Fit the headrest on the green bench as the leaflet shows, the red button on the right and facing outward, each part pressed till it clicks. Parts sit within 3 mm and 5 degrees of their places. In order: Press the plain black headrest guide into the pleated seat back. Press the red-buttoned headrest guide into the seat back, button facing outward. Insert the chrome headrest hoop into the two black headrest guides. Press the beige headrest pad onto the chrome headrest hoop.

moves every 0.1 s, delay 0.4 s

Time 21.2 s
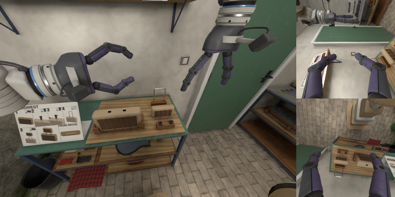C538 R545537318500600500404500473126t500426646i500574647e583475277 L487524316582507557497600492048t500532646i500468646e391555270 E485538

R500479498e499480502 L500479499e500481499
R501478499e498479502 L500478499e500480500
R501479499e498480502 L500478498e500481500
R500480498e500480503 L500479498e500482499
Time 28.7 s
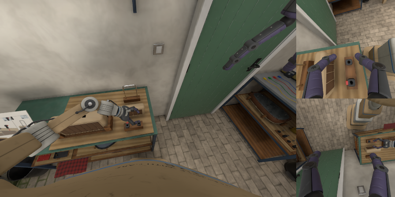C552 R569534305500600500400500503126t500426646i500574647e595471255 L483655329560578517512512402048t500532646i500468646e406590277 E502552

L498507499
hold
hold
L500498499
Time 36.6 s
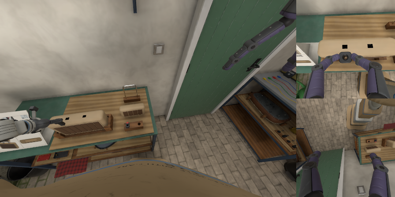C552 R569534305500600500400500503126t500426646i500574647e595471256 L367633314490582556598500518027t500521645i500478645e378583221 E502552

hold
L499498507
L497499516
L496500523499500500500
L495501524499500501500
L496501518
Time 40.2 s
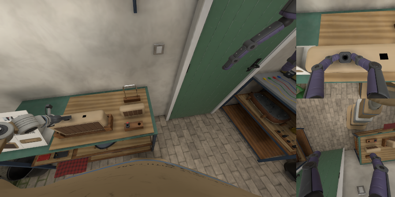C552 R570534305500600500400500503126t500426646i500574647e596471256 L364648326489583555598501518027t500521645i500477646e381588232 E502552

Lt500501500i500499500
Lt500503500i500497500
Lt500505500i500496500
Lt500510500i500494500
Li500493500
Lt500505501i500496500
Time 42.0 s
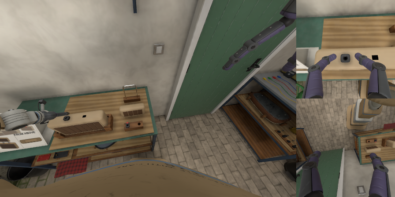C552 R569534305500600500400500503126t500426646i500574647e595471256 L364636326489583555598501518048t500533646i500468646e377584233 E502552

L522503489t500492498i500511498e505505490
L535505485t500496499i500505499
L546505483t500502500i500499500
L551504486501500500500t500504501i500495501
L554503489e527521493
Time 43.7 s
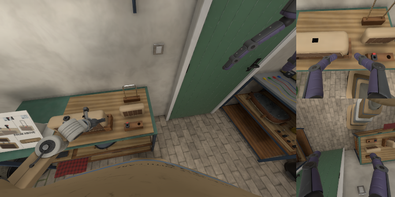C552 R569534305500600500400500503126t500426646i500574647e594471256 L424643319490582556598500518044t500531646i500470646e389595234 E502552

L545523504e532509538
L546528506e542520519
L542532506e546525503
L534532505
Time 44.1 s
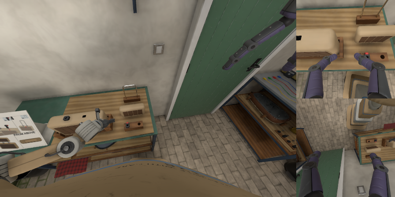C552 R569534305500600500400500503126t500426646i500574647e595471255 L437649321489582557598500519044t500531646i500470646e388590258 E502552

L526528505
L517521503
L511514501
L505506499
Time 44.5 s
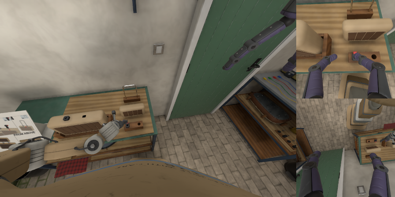C552 R569534305500600500400500503126t500426646i500574647e595471255 L454662324489582557598500518044t500531646i500470646e406599263 E502552

hold
hold
hold
hold
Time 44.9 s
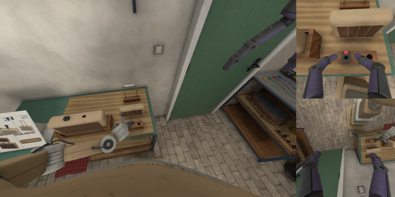C552 R569534305500600500400500503126t500426646i500574647e594471255 L461670327489582557598500518044t500531646i500470646e413602262 E502552

hold
L499499499
L498499499
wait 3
L498506500
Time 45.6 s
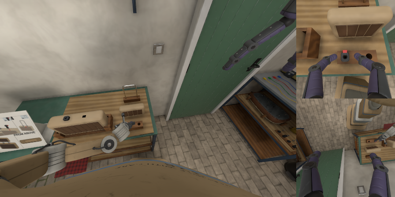C552 R569534305500600500400500503126t500426646i500574647e595471255 L461670326490582557598500518044t500531646i500470646e413602262 E502552

L498513501
L498518500e512506492
L499520499500500500500e513506492
L499516499
L500511499
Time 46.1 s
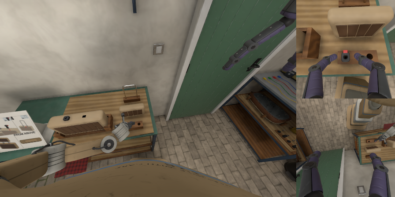C552 R569534305500600500400500503126t500426646i500574647e595471255 L460672327490582557598500518044t500531646i500470646e414602261 E502552

L500505499
hold
hold
Lt500494500i500505500
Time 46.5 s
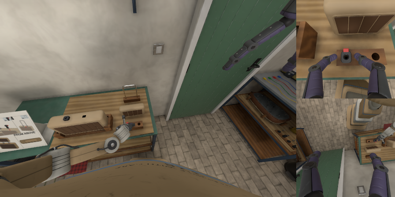C552 R569534305500600500400500503126t500426646i500574647e594471255 L460680327489582556598500518044t500531646i500470646e418604258 E502552

Lt500488500i500511500
Lt500488500i500511500
Lt500497499i500504499
Lt500489496i500517494
Lt500478490i500532485
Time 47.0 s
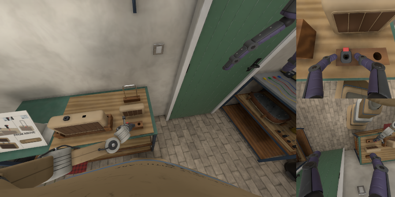C552 R569534305500600500400500503126t500426646i500574647e595471255 L460681327490582557598500518039t500528646i500472646e418604258 E502552

Lt500471486i500540478
hold
Lt500472486i500539478
hold
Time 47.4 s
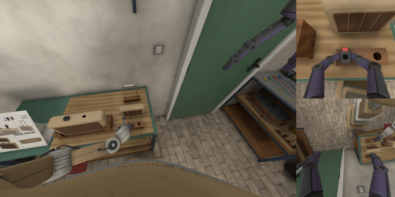C552 R569534305500600500400500503126t500426646i500574647e595471255 L460681327490582557598500518025t500521645i500479646e418604258 E502552

Li500540478
L500497499
L500488499
L499477499
L498468498500502500500
L495465498500505500500
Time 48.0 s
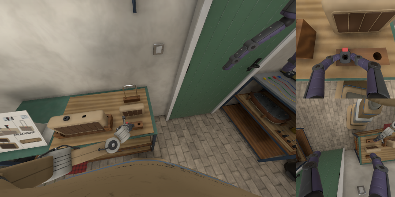C552 R569534305500600500400500503126t500426646i500574647e595471255 L460681327490582557598500518023t500519645i500479645e418604258 E502552

L488468496500510501500
L482471494500515501500e461490488
L479473493500519500500e459489478
L478474494500520499500e464489473
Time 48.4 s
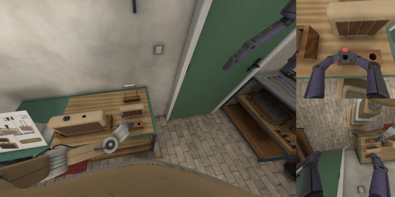C552 R569534305500600500400500503126t500426646i500574647e594471255 L460671327491582557599500516023t500519645i500480645e411602259 E502552

L478474494500520500500
L478474494500519500500
L477476494500519500500e471480493
L476477494500520500500
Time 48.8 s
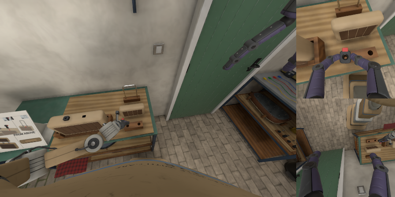C552 R569534305500600500400500503126t500426646i500574647e595471255 L453659325504582557600500493023t500519645i500480645e395597251 E502552

L474478494499520500500
L473478493498519500500
L471479493498519499500
L469480494499519499500
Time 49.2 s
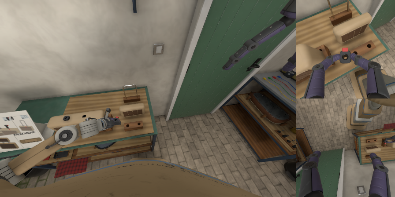C552 R569534305500600500400500503126t500426646i500574647e595471256 L444648323519581555594501466023t500519645i500480645e382589247 E502552

L466482494499519500500
L461483494499520500500
L457487494499519500500
L453489494500518500500
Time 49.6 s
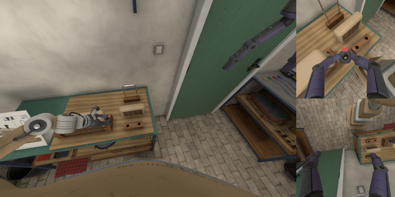C552 R569534305500600500400500503126t500426646i500574647e595471255 L433639320534582547581501441023t500519645i500480645e370573247 E502552

L456493494500515500500
L462497495500511500500
L473499496500507500500
L483500497500505500500
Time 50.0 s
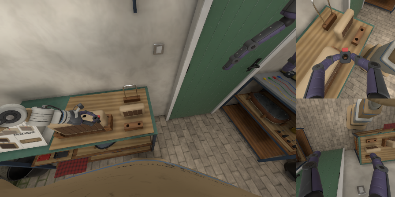C552 R569534305500600500400500503126t500426646i500574647e595471256 L416634318545582535561501421023t500519645i500480645e362557245 E502552

L492500497
hold
L501498498
hold
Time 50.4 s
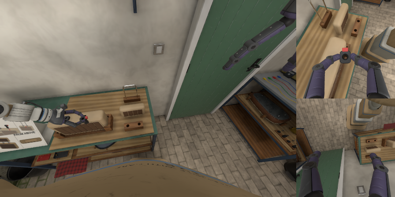C552 R569534305500600500400500503126t500426646i500574647e595471255 L401633316550582528548501412023t500519645i500480645e361553246 E502552

hold
hold
L502498499
hold
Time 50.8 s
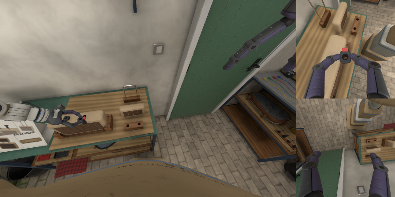C552 R569534305500600500400500503126t500426646i500574647e595471255 L400633316550582527547501412023t500519645i500480645e361553246 E502552

L502499498
hold
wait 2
B499502496
B495509485
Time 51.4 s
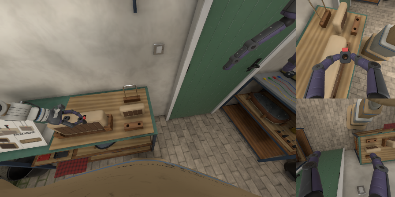C552 R569534305500600500400500503126t500426646i500574647e595471255 L400633316550582527547500412023t500519645i500480645e361553246 E502552

B491520470
B487529457
B483535447
B481539442
B481540440
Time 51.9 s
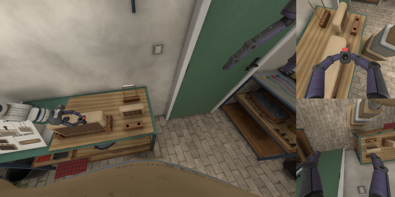C552 R569534305500600500400500503126t500426646i500574647e593471253 L399633316550582527547500412023t500519645i500480645e359553247 E502552

B483536446
B486530456
B490521469
B495511484
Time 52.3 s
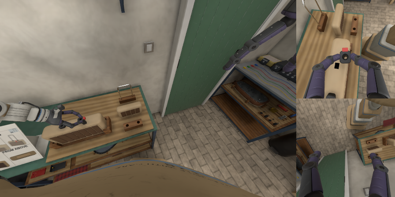C552 R569534305500600500400500503126t500426646i500574647e594471253 L400633316550582528547501412023t500519645i500480645e360553249 E502552

hold
hold
L501498498
hold
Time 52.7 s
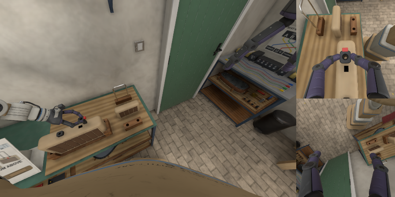C552 R570534305500600500400500503126t500426646i500574647e597471256 L401633317551582527547500412023t500519645i500480645e363554247 E502552

hold
hold
hold
hold
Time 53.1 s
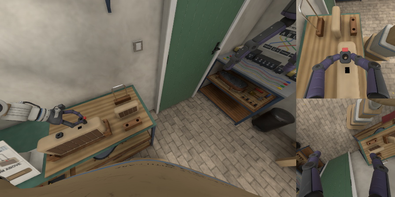C552 R570534305500600500400500503126t500426646i500574647e595471255 L400633316550582527547500412023t500519645i500480645e361553246 E502552

L492499493
R501499498 L483500487
L480501484
L482502486
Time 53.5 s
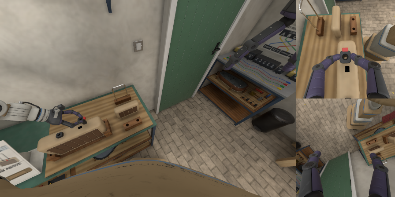C552 R570534305500600500400500503126t500426646i500574647e595471256 L400633316550582527547500412023t500519645i500480645e362553246 E502552

L489505491
L496507496
L501508498
L502507498
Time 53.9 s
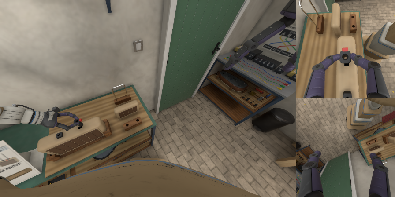C552 R569534305500600500400500503126t500426646i500574647e595471255 L393634312550582527547501412023t500519645i500480645e360547244 E502552

L501504498
hold
hold
hold
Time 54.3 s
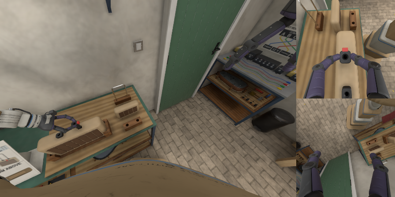C552 R569534305500600500400500503126t500426646i500574647e595471256 L391638310551582527547500412023t500519645i500480645e360550244 E502552

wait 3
L500497498
hold
L501498498
hold
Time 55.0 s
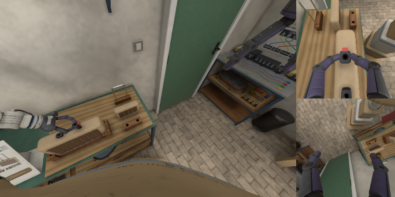C552 R569534305500600500400500503126t500426646i500574647e595471255 L391639310551582527547501412023t500519645i500480645e360551244 E502552

L501500498
L501506498
L501512498
L501515499
L501515499
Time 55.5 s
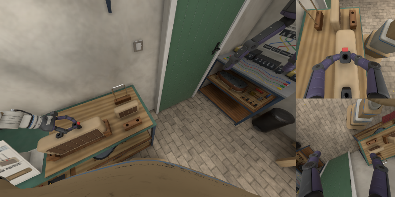C552 R569534305500600500400500503126t500426646i500574647e595471256 L391639310551582527547501412023t500519645i500480645e360550244 E502552

L501512498
L501509498
L500507498
L500506498
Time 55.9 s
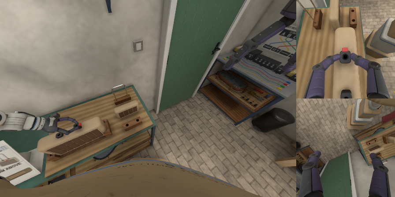C552 R569534305500600500400500503126t500426646i500574647e595471256 L391645310551582527547500412023t500519645i500480645e362557244 E502552

L500504498
hold
hold
hold
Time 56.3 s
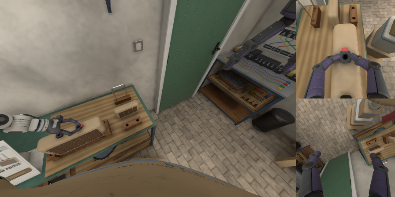C552 R569534305500600500400500503126t500426646i500574647e595471256 L391649310551581528547501412023t500519645i500479645e363560245 E502552

L500499497
L500495497
hold
L500496498
